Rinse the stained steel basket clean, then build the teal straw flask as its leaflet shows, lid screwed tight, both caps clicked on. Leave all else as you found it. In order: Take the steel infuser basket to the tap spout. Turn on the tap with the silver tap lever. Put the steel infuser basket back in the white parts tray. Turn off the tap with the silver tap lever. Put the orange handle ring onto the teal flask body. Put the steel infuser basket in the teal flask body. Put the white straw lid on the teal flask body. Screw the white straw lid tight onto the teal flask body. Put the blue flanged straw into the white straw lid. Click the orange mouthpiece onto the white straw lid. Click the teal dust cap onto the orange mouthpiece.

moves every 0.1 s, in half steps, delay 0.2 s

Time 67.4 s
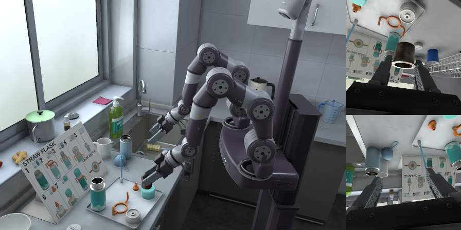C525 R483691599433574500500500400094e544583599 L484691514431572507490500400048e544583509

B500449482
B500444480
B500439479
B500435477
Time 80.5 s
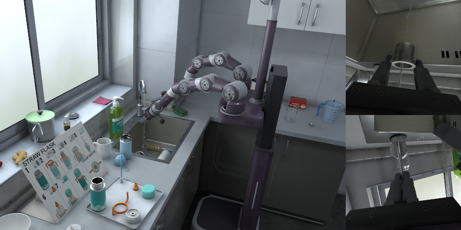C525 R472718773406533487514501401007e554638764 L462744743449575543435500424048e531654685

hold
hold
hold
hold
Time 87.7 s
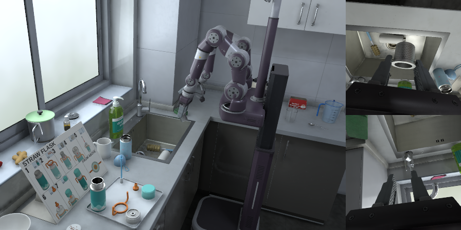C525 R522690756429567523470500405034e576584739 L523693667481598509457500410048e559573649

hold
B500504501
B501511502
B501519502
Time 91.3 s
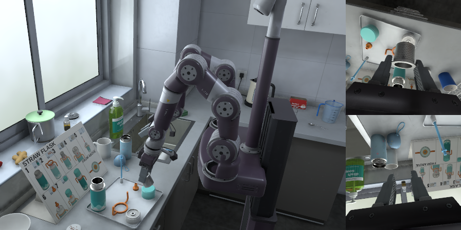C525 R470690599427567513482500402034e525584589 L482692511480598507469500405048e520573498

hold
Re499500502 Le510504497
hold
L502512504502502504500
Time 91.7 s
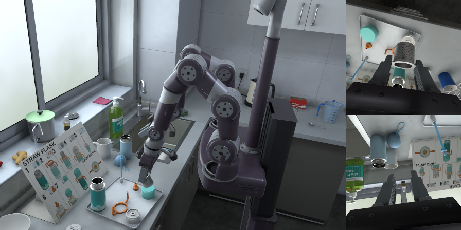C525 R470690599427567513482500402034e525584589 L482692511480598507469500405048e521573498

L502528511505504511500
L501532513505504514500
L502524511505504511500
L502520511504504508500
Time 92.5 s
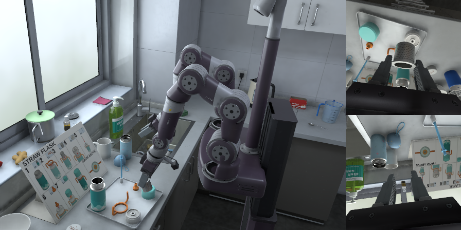C525 R470690599427567513482500402034e525584589 L482702514470595511465500406048e521583500

L503532517506504512500
L499558524509508521500
L498576530512510528500
L500582534514512532500
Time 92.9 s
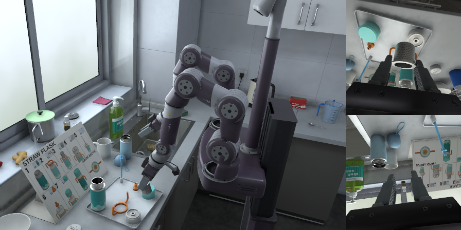C525 R470690599427567513482500402034e525584589 L481711518460590517461500408048e516591503

L502580531515512531500
L505574524514510525500
L505564516510506517500
L505548506e471568519
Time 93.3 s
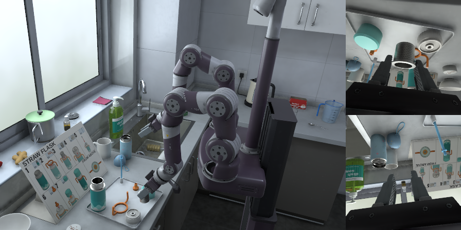C525 R470690599427567513482500402034e525584589 L480729525444578529454500411048e509615510

Re499500502 L504532501e478540513
L503514500
L504502498
hold
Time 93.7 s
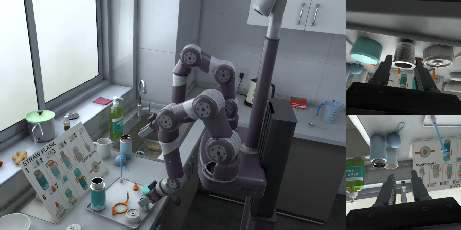C525 R470690599427567513482500402034e525584589 L481736526442575531453500412048e506625512

hold
L500500500500500500516
hold
hold
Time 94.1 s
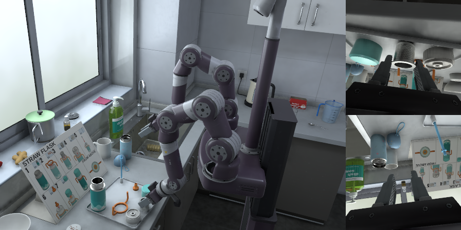C525 R470690599427567513482500402034e525584589 L481736526442575531453500412048e506625512

hold
R502506487500494500500 L508486496
R498524459500480497500 L520460490
R496540435501468496500 L515438493498500499500
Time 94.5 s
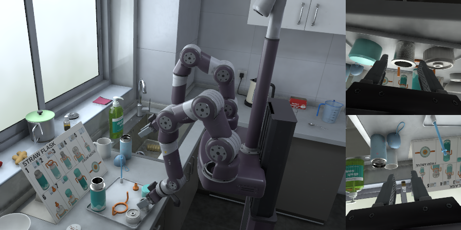C525 R470690599427567513483500401034e524585589 L481736526442575531453500412064e506624512

R496548420501460496500 L490426507496502495500
R497552413501456496500 L466420522495502489500
R498554412501456496500 L452418532493502485500
R497554413500456497500 L445418534492502484500
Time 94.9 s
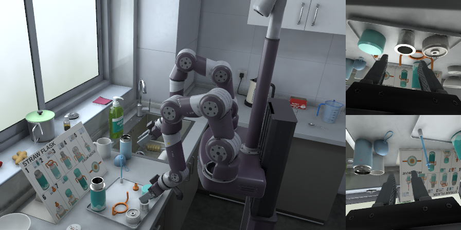C525 R468700585428569496507501400034e517593586 L481723526444577530452500412064e510606510

R497554413500454497500 L444418536491500486500
R499554413500454497500 L444418536491500486500
R499552413500456497500 L445416534492502484500
R500544426498462499500 L452426529495502486500
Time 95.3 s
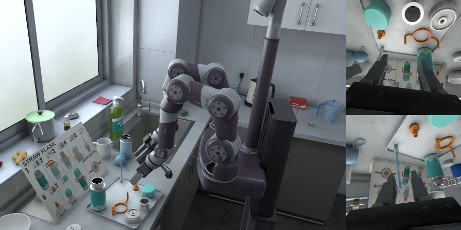C525 R467714563436572471543501410034e509604580 L468703535455586525452500412064e515589509

R502528450498474499500 L469450519496500492500
R502516470498484499500 L481470513496500495500
R502512477500488500500 L487476511498500496500
R503514480500490500500 L487476511500500497500
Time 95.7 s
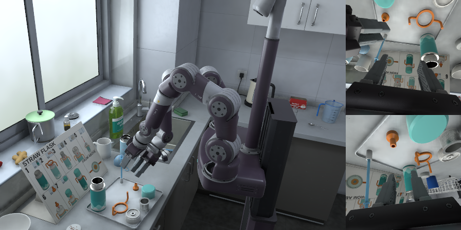C525 R466720552444572459559501419034e505611576 L461692539461589522451500413064e516582508

R501512478499490502500 L486478509498500496500
R501512478497488500500 L481476509498500496500
R499512477498488499500 L483474510498502496500
R501518471500486500500 L485470514498502496500
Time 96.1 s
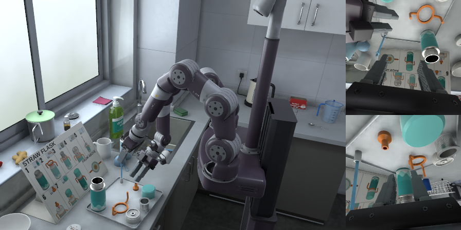C525 R466724547448572454567500425034e504614574 L457687541464591520451500413064e515580509

R500520466500484500500 L482466514498500493500
R502514477500490500500 L486476509
R503504492500496500500 L495490504
hold
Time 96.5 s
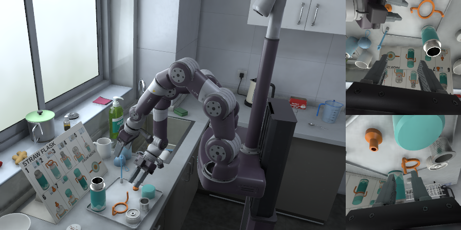C525 R466728541453572449573500432034e502619572 L453681544467593519451500413064e514578509

hold
hold
hold
R500498500
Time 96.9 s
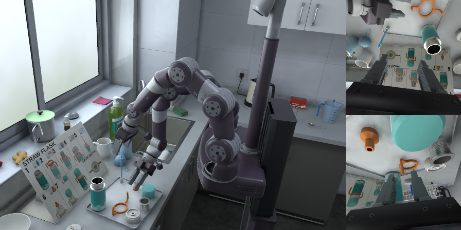C525 R466728541453572449574500432034e502619572 L453681544467593519451500413064e514578509

hold
R502498501 L504498501
hold
hold
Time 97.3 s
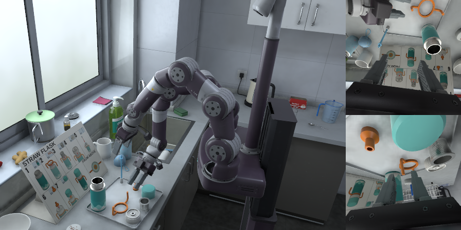C525 R466728541453572449574500432034e502619572 L453681544467593519451500413064e514578509

hold
R491516489500500500496
R481532479
R478536476
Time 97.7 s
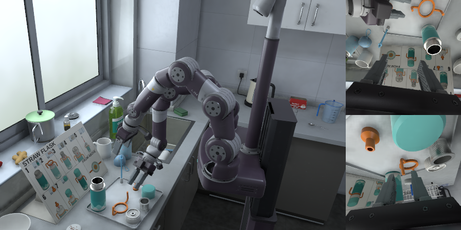C525 R465728541453572449574500432034e501620571 L453681544467593519451500413064e514578510

R479532477
R484526481
R488520486
R493510492
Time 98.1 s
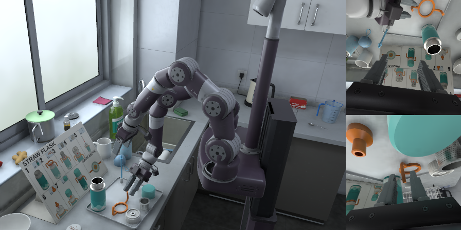C525 R460737535453572449574500433030e500628567 L453681544467593519451500413064e514578510

R500502497
hold
hold
R503498500500500500470 L502498501500500500514
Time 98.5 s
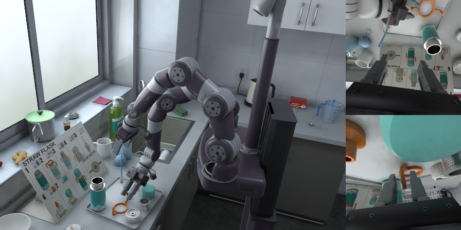C525 R459739534453572449574500433030e499630567 L453681544467593519451500413064e514578510

hold
hold
hold
R502494501497502500500
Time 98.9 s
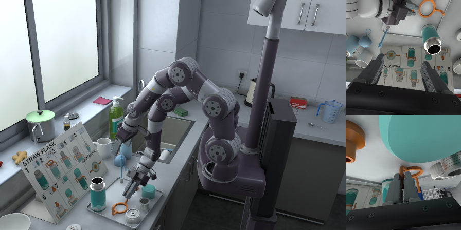C525 R459739534453572449574500433007e499630567 L453681544467593519451500413078e514578510

R505472504492506497500
R511450508481514491500
R517452515467522484500 L503498500
R521464518455530477500
